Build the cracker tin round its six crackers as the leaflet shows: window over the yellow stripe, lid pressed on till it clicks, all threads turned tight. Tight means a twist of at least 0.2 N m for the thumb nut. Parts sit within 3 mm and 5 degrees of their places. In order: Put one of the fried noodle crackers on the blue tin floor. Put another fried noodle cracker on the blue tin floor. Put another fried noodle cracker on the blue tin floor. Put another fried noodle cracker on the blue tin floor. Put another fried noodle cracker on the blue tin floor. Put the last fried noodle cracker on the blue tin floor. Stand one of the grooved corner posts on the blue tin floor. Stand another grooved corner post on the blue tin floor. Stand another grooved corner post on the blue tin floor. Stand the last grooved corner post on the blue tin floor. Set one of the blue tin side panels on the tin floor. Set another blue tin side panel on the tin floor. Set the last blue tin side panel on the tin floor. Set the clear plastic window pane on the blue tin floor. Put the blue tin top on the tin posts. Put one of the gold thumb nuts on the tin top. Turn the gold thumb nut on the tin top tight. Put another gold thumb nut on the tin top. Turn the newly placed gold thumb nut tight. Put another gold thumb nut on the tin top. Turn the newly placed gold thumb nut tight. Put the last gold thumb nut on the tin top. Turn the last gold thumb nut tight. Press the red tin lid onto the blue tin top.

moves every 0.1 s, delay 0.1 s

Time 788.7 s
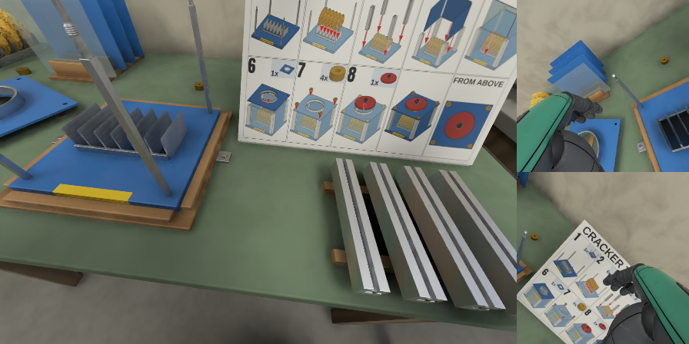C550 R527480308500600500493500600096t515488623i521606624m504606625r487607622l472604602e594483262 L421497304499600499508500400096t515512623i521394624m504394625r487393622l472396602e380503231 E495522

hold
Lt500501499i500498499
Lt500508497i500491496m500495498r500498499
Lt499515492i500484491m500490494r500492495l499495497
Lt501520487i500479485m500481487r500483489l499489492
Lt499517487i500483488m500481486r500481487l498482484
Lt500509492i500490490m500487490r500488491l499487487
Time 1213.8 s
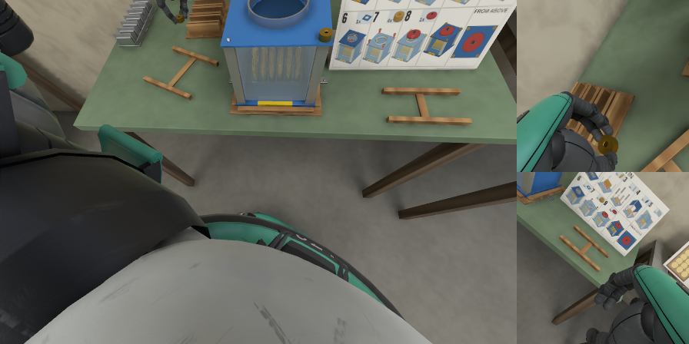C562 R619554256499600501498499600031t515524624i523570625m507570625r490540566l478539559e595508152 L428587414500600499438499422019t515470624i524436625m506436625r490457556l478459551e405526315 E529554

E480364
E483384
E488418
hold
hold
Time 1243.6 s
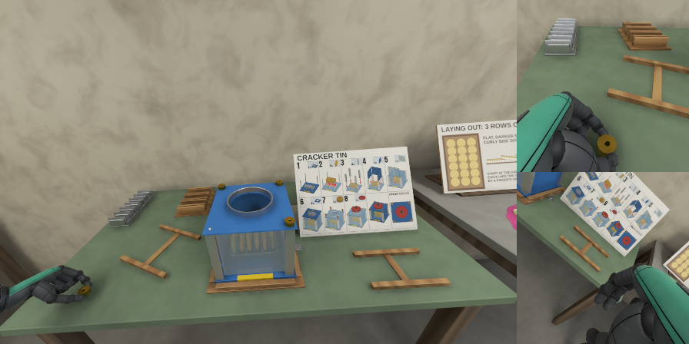C526 R615566258499600501489499599031t515524624i523570625m507570625r490540566l478539559e601520152 L373618330566574513521499402011t515472624i515435625m506455563r490458556l478458551e381563226 E523517

L500500499501500494500
L500500500
L500500500
hold
L500500500
L500506500499500501500
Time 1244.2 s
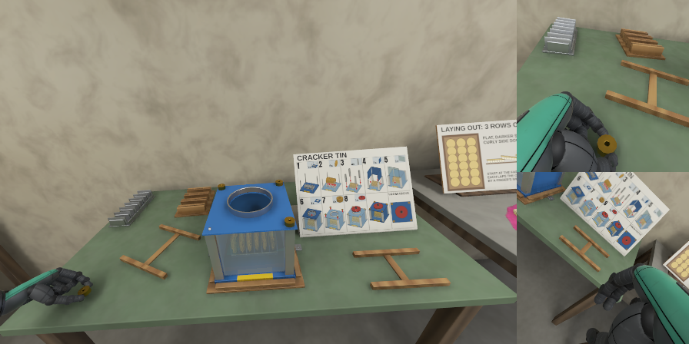C526 R615566258499600501489499599031t515524624i523570625m507570625r490540566l478539559e601520152 L373618330570571514521498402011t515472624i515435625m506455563r490458556l478458551e381565227 E523517

L499512500
L499513500
L500509500
hold
L500502500
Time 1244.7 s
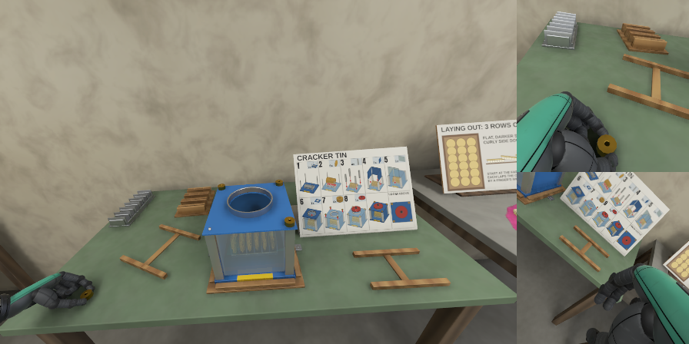C526 R615566258499600501489499599031t515524624i523570625m507570625r490540566l478539559e601520152 L373623330569571514521498402011t515472624i515436625m506455563r490458556l478458551e382566229 E523517

L500502500
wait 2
Lt500495499i500505499
Lt500499500i500501500
Lt500501500i500499500
Lt500501500i500498500
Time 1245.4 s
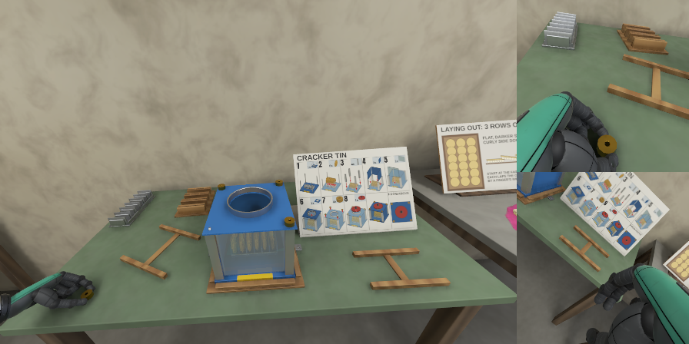C526 R615566258499600501489499599031t515524624i523570625m507570625r490540566l478539559e601520152 L373623330569571514521498402012t516473624i515436625m506455563r490458556l478458551e381566229 E523517

Lt500502500i500497500
Lt500502500i500496500
Lt499507500i500491500m500501504r500502502l500501501
Lt498508500i499489501m500501506r500502506l501502505
Lt498508500i499489501m500500506l500501503
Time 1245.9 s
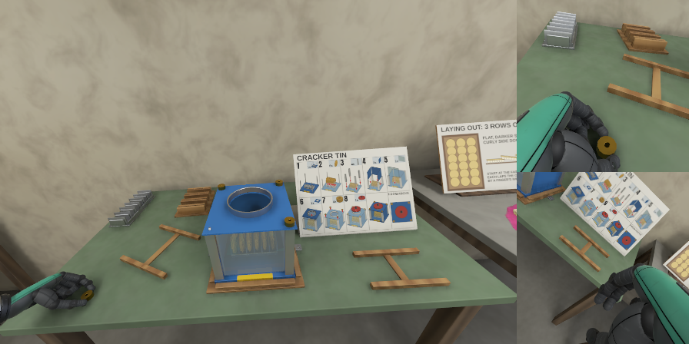C526 R615566258499600501489499599031t515524624i523570625m507570625r490540566l478539559e601520152 L373623330569571514521498402018t516477624i516431625m506456565r490459557l478459552e381566229 E523517

Lt498506500m500500506l501501505
Li498493500m500500505r500500502l501501504
Lm500500504r500500502
Lt499497500i499501500r500500504l500501502
Lt501488499i501510499m500500499r500500501l501500500
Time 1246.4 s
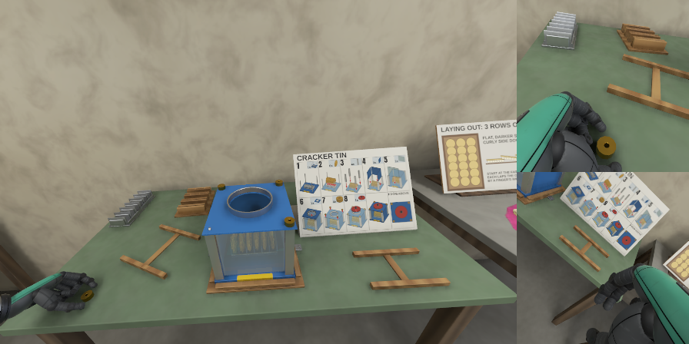C526 R615566258499600501489499599031t515524624i523570625m507570625r490540566l478539559e601520152 L373623330569571514521498402028t515483624i515425625m506456573r490460564l479461559e381566229 E523517

L500499500t501478496i502520496m500500497r500499498l500500498
L500493499t502473493i503527492r500500497l501500497
L500486500t499508501i499493501m500500502r500500502l500500502
L500483500t499511502i499489502m500500502r500500502l500500502
L500486500t499513502i499488502m500500502r500500502l500500502
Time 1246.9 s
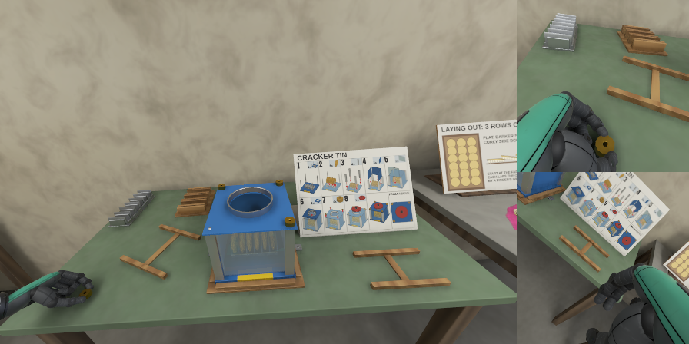C526 R615566258499600501489499599031t515524624i523570625m507570625r490540566l478539559e601520152 L373620330569571513521498402013t515473623i516433624m506456572r490460564l479461558e381564228 E523517

Lt500505501i499495501m500500501r500500501l500500501
L500498500t501500500i500501500
Lt500498500
hold
L500499500499500501500t500499500
L501498500499500505500
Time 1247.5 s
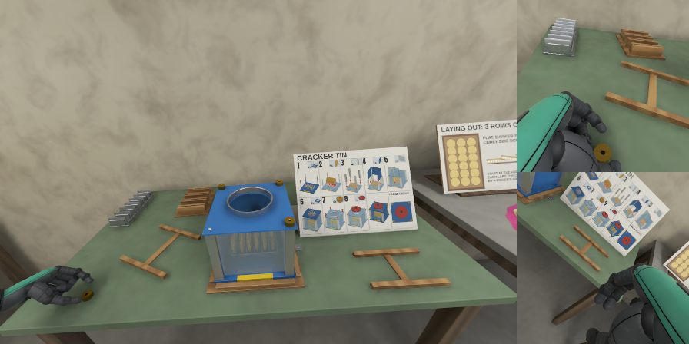C526 R615566258499600501489499599031t515524624i523570625m507570625r490540566l478539559e601520152 L373617330569572513521497402024t515480625i515426626m507456574r490460566l478461560e381563227 E523517

L501495501498500511500
L502493500496500519500
L503491501494500525500
L505490501493501528500
L505490501494501529500
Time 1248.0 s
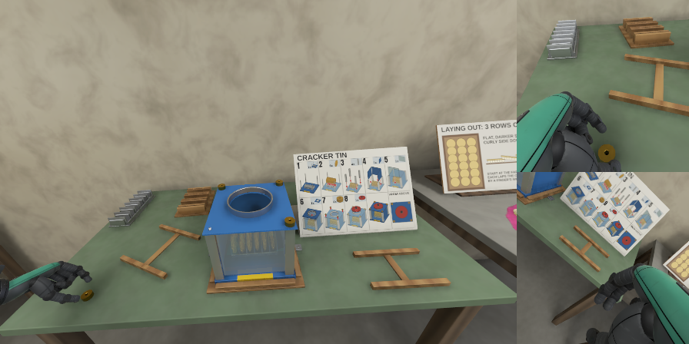C526 R615566258499600501489499599031t515524624i523570625m507570625r490540566l478539559e601520152 L373614330541591507522498402024t515480625i515426626m507456574r490460566l478461560e378548224 E523517

L505491501494501529500e496450505
L505493502495500526500e498459509
L504494502496500520500
L502496501497500514500
L501498500498500508500
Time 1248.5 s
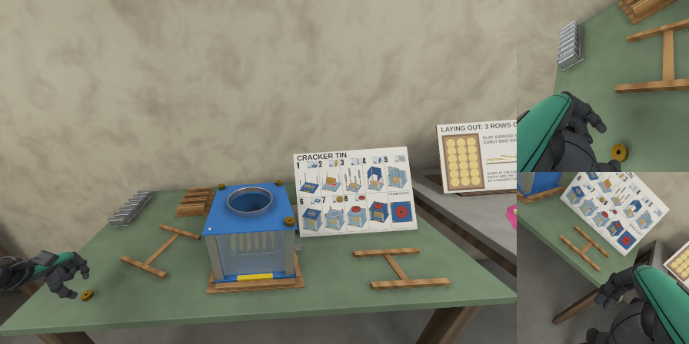C526 R615566258499600500489499599031t515524624i523570625m507570625r490540566l478539559e601520152 L374611330503600500521499402024t515480625i515426626m507456574r490460566l478461560e377531227 E523517

L500499500
L500500500500500501500
L499500500
hold
Lt500501500i500499500m500500501
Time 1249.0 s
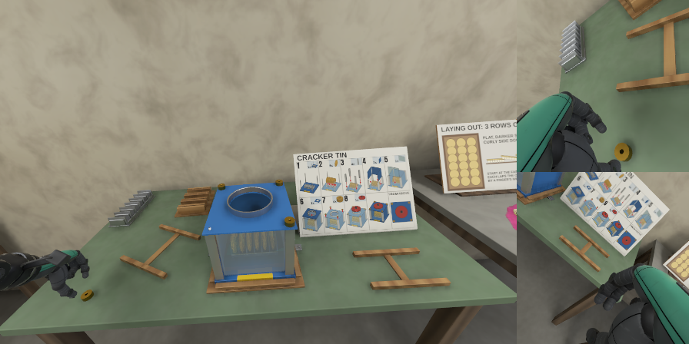C526 R615566258499600501489499599031t515524624i523570625m507570625r490540566l478539559e601520152 L374611330500600500521500402023t515480625i515426626m507456574r490460566l478461560e377531228 E523517

Lt500507501i501492501m499500508
Lt500518501i501481501m498493529
Lt500526499i504474499m497460547
Lt500523498i506480498m500446541
Lt500516497i506488498m500451520
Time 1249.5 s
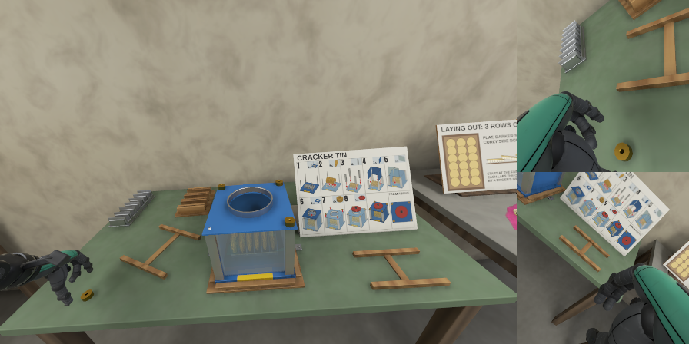C526 R615566258499600501489499599031t515524624i523570625m507570625r490540566l478539559e601520152 L374611330500600500521500402077t515504625i519401626m503424622r490460566l478461560e377531228 E523517

Li505493498m503471503
Li503496499m502486499
hold
hold
hold
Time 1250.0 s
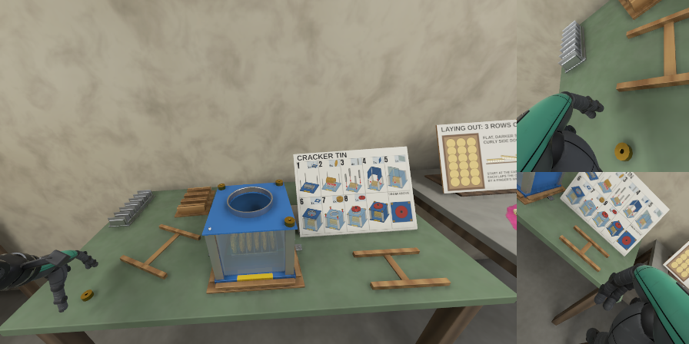C526 R615566258499600501489499599031t515524624i523570625m507570625r490540566l478539559e601520152 L374611330500600500521500402096t515512623i524394624m507393625r490460566l478461560e377531228 E523517

hold
L500500500500508500500t500491501i500508501m500505500
L500500500500516500500t500485501i500513501m500511500
L499499501500524500500t500484501i500515501m500513501e499505501
L499499501500527500500t500486500i500513500m500513500
L499499501500525499500t500486500i500513500m500512500
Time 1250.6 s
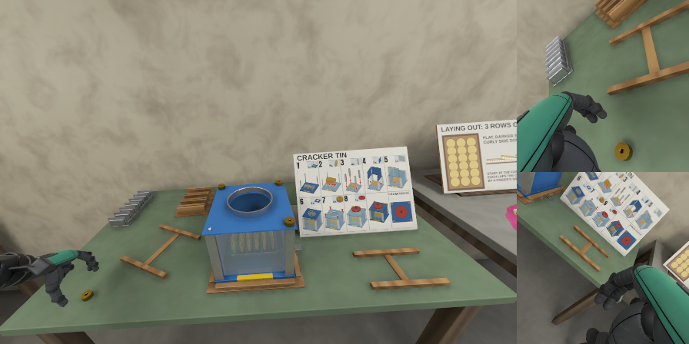C526 R615566258499600501489499599031t515524624i523570625m507570625r490540566l478539559e601520152 L374611330500600499488499401067t515493624i524413625m507409625r490460566l478461560e376533228 E523517

L500500501500519499500t500486500i500512500m500512500
L500500501501510500500t500488500i500512500m500512500
L501499500501504500500t500496500i500505500m500512500
L500499499t500498500i500505500m500505500
Lt500498500i500503500m500505500
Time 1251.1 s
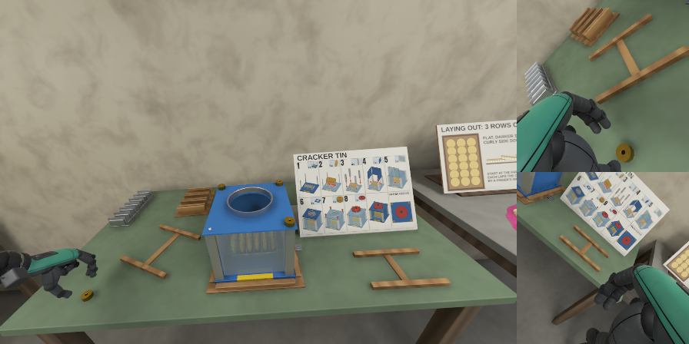C526 R615566258499600501489499599031t515524624i523570625m507570625r490540566l478539559e601520152 L374611331501600500475500403041t515481624i524425625m506425625r490460566l478461560e376538228 E523517

Lm500501500
Lt501488498i499506499m500506499r500500498l501500498
Lt500499500i500501500m500501500r500500501l501500500
L499500500t501491498i499505499m500505499r500500499l500500499
Lt500505501i500497501m500499501r500500501l500500501
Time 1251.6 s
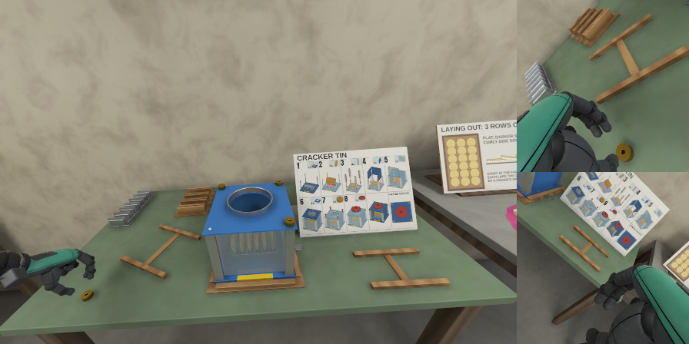C526 R615566258499600501489499599031t515524624i523570625m507570625r490540566l478539559e601520152 L373611331501600500475500403030t515474623i524430625m506429625r490460566l479461559e376538228 E523517

hold
hold
L501507500499500501500i500499500m500499500
L501515500
L500521500
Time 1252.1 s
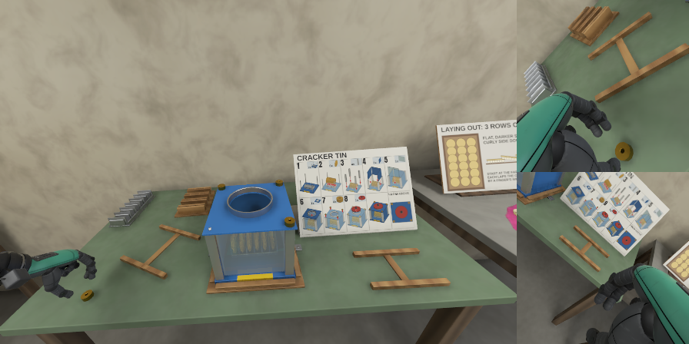C526 R615566258499600501489499599031t515524624i523570625m507570625r490540566l478539559e601520152 L374614331500600499475499403036t515478624i523428626m507428625r490460566l479461560e376538230 E523517

L500520500
L500518500
L500515499
L500509499
hold
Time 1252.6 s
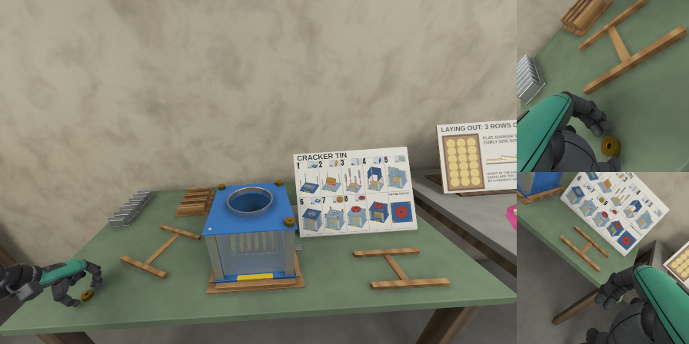C526 R615566258499600501489499599031t515524624i523570625m507570625r490540566l478539559e601520152 L374623330500600499475499403036t515478624i523428626m507428625r490460566l479461560e375540232 E523517

L500500500
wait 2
Lt500495500i500506500m500506500
Lm500510500
Lt500495500i500506500m500505500
Lt500496500i500506500m500505500
Lt500496500
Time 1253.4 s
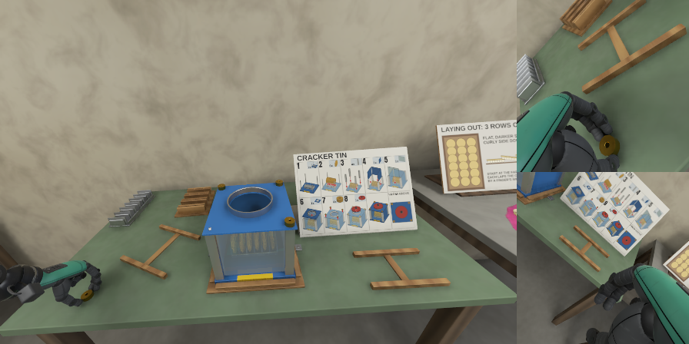C526 R615566258499600501489499599031t515524624i523570625m507570625r490540566l478539559e601520152 L374623330500600499475499403023t515473624i524435626m507435625r490460566l479461560e375540232 E523517

Lt500496500
Lt500497499i500502499m500502499
Lt500493498i499504498m500503498r500500498l500499498
Lt500491497i499505498m499504498r500500497l501500497
Lt501490498i499506499m499505499l501500497
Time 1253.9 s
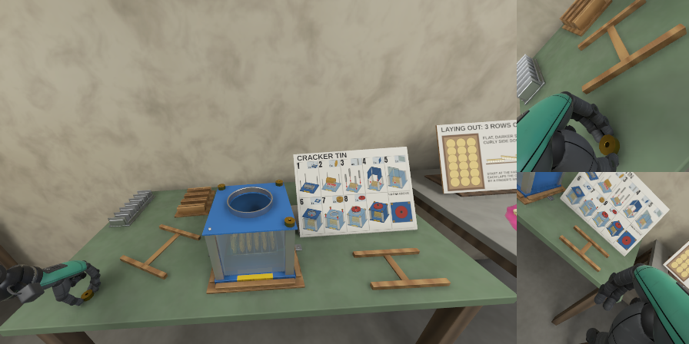C526 R615566258499600501489499599031t515524624i523570625m507570625r490540566l478539559e601520152 L374623330500600499475499403020t515472624i523437625m506437625r490460564l479461558e375540232 E523517

Lr500500497l501499497
Lr500500497l501500497
Lm500504498l500500498
Lr500500497l500500498
L500498500
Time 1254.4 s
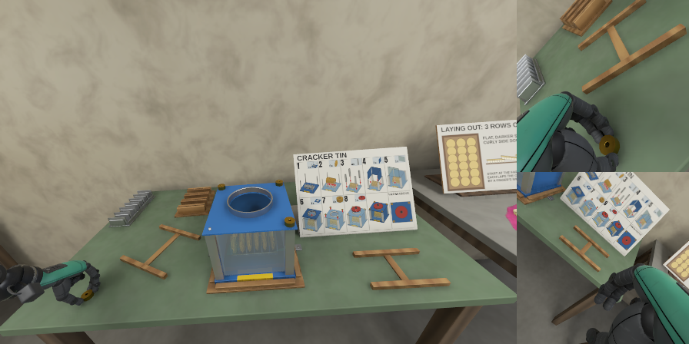C526 R615566258499600501489499599031t515524624i523570625m507570625r490540566l478539559e601520152 L374623330500600499475499403019t515472624i523437626m506438625r490460560l479460554e375540232 E523517

L500494500t500493498i500504498m500502499r500499497l500499498
L500486500
L500476500i500504499r500498499l500499499
L506467501500498500500
L516460502500494500500
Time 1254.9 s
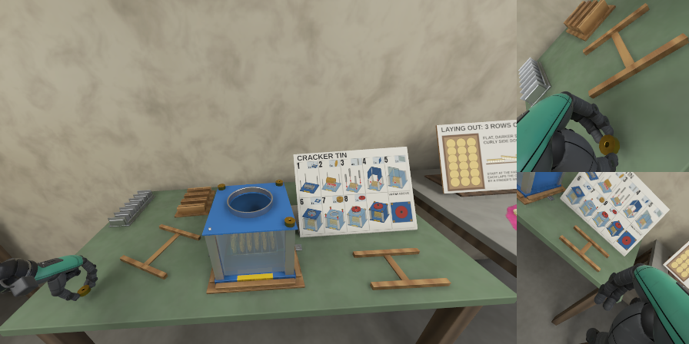C526 R615566258499600501489499599031t515524624i523570625m507570625r490540566l478539559e601520152 L375612331500600499477499403020t515471624i524437626m506437625r490458557l478459552e376537229 E523517

L530460503500489500500e504475491
L544465504500484500500m500503499e504472495
L555470505500480500500t501491498i499506498m500504498e503476501
L561472506500478499500r499499499l500499499e500485509
L563472506500476499500e496499517
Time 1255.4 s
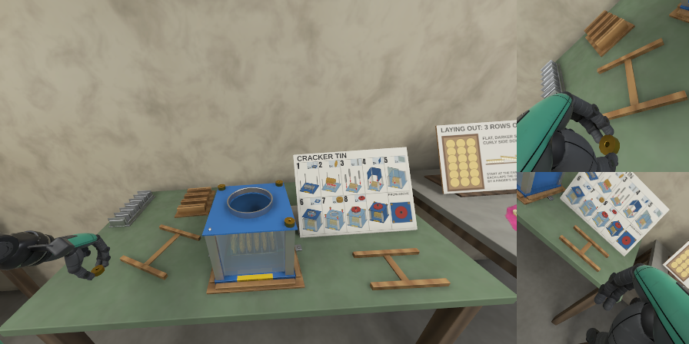C526 R615566258499600500489499599031t515524624i523570625m507570625r490540566l478539559e601520152 L399596333500600499508499400019t515472624i524437625m506438625r490457557l478458552e377525229 E523517

L563470506501475500500m500503499e493507529
L562469506501475500500r500500499e493511545
L562470506500476500500e495513563
L563470506499477500500e501516579
L564470506499476500500e513520594
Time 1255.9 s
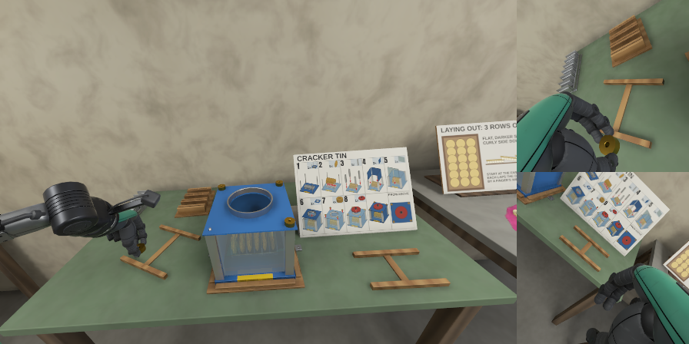C526 R615566258499600501489499599031t515524624i523570625m507570625r490540566l478539559e601520152 L427582335499600501544501410019t515472624i524437625m506438625r490457556l478458551e375530253 E523517

L557475505499479499500
L538483503499486500500
L519491501499493500500
L510495500499496500500
L509496500499497500500
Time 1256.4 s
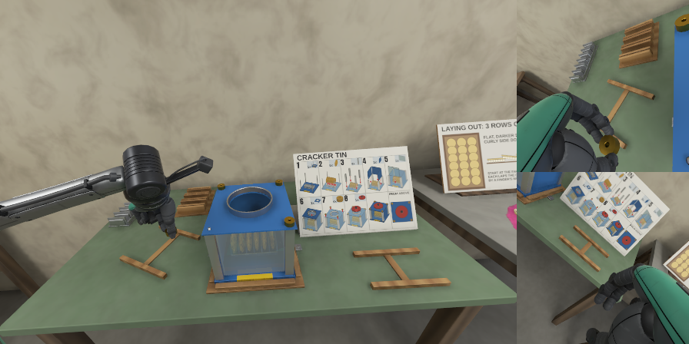C526 R615566258499600501489499599031t515524624i523570625m507570625r490540566l478539559e601520152 L444573336499600501563501422019t515472624i524437625m506438625r490457556l478458551e383537280 E523517

L509496501499497500500t502490497i498506498
L510496501500497500500e508501514
L510496501500496499500e507498513
L511495500500497499500e508494513
Re500500500 L511496500499497499500e509490512
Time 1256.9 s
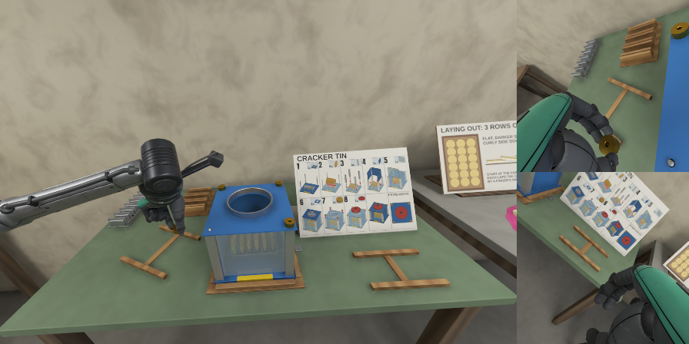C526 R615566258499600500489499599031t515524624i523570625m507570625r490540566l478539559e601520152 L450572336499600500567501426019t516471624i523437625m506438625r490457556l478458551e388538287 E523517

Re500500500 L510495501500497500500e508484510
L509495501500496500500e508483509
Re500502500 L508494501500496500500e508485509
L513494501500495500500e514484513
L528491502500490500500e530468524
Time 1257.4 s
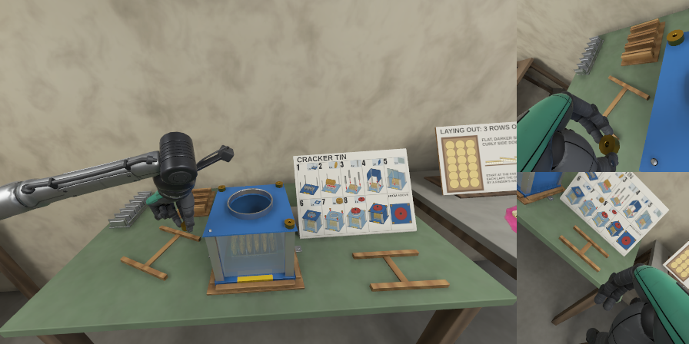C526 R615566258499600500489500599031t515524624i523570625m507570625r490540566l478539559e601520153 L454569337499600500572501431019t516471624i523437625m506438625r490457556l478458551e393530292 E523517

L539488503500486500500e541455528
L531500503500489501500e533465520
L515512501500495500500e518488510
L503512500
L498505499500500499500
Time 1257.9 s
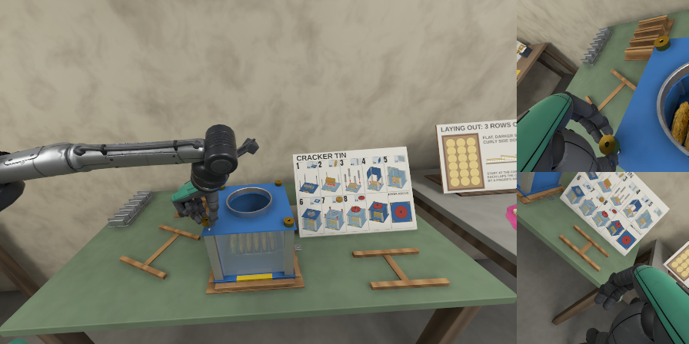C526 R615566258499600501489499599031t515524624i523570625m507570625r490540566l478539559e601520152 L466571338498600501581502442019t516471624i523437625m506438625r490457556l478458551e405518300 E523517

hold
hold
hold
Lt501491498
hold
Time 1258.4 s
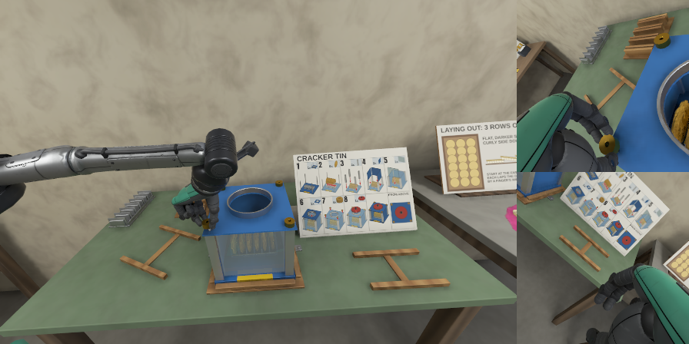C526 R615566258499600500489499599031t515524624i523570625m507570625r490540566l478539559e601520152 L466571337499600500581501442019t516471624i523437625m506438625r490457556l478458551e405518300 E523517

L500499500
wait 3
L500500500
hold
hold
L501500499500500501500
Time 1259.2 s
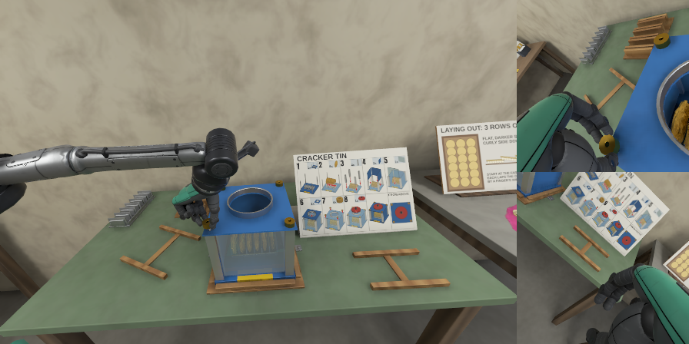C526 R615566258499600501489499599031t515524624i523570625m507570625r490540566l478539559e601520152 L466571338499600500581501442019t516472624i523437625m506438625r490457556l478458551e405518300 E523517

L502501499
L502502499
L501503499
L500504499
L500504500
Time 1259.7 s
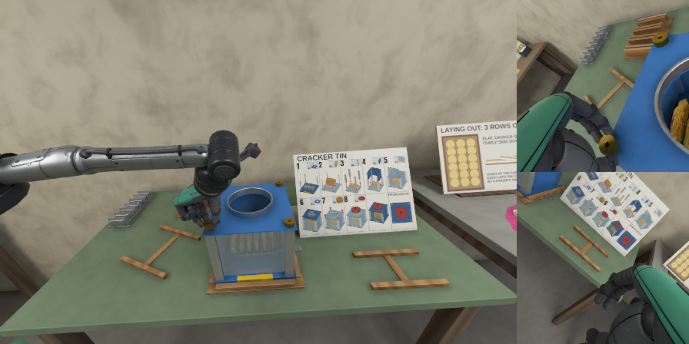C526 R615566258499600500489499599031t515524624i523570625m507570625r490540566l478539559e601520152 L466572337498600500581502442019t516472624i523437625m506438625r490457556l478458551e406518301 E523517

L500504500
L500503500501507500500t500491498
L500502500501519500500
L499501501500531500500
L499501501499539500500
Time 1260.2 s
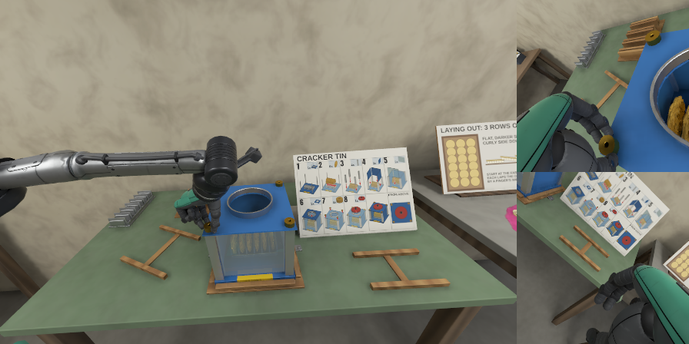C526 R615566258499600501489499599031t515524624i523570625m507570625r490540566l478539559e601520152 L466573337498600501571502429019t515472624i523437625m506438625r490457556l478458551e401521298 E523517

L499500501500533500500
L500498500500518500500
L500497500
hold
hold
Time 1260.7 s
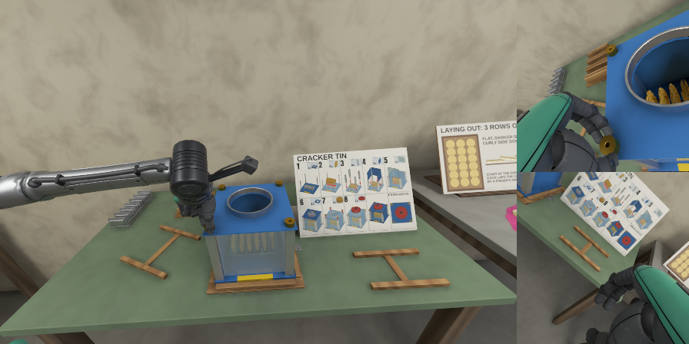C526 R615566258499600500489499599031t515524624i523570625m507570625r490540566l478539559e601520152 L466573337498600500541501409019t515472624i523437625m506438625r490457556l478458551e394526293 E523517

hold
L500499501t500493498i500504499m500501500
L500500501500500499500t500498500i500501500
L500501501t500501500i500499500m500499500
Lt500501500i500498500m500498500
L499502501t500501500i500497500m500497500
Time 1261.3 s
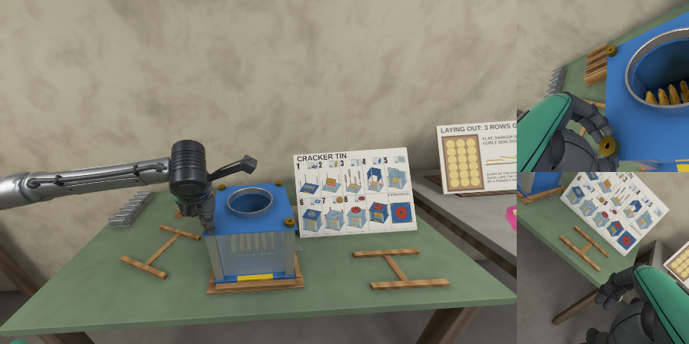C526 R615566258499600501489499599031t515524624i523570625m507570625r490540566l478539559e601520152 L466573338499600501541501409023t515475624i523436625m506437625r490457556l478458551e394526293 E523517

L499502501t500502500i500497500m500497500
Lt501504500i500495500m500494500r500501502l500501501
Ll501502503
L500500500t500502500i500497500m500496500r500502506l501502506
Lt500499500i500498500r500501504l500500504
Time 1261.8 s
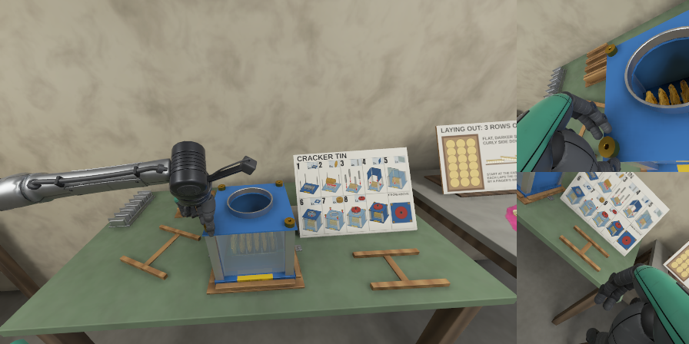C526 R615566258499600501489499599031t515524624i523570625m507570625r490540566l478539559e601520152 L466574338499600501541501409033t515478625i523431625m506431625r490459560l479460555e394527293 E523517

Ll500500503
Ll501502498
hold
Ll501502498
hold
hold
